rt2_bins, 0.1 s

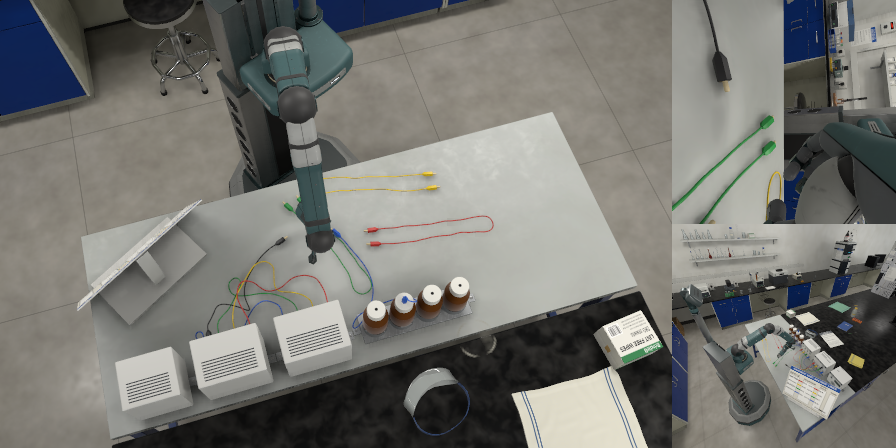R 420 -171 64, -10 58 -81, -98 -18 0, 14, tips 17 26 107, 17 67 108, 7 43 74. Base. Camera 1172 -638 1943, -34 23 -91, 62 78 -3

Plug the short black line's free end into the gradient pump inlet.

0 128 128 128 128 128 128 218 128 128 128 128 128 128 128 128 128 135 128 118
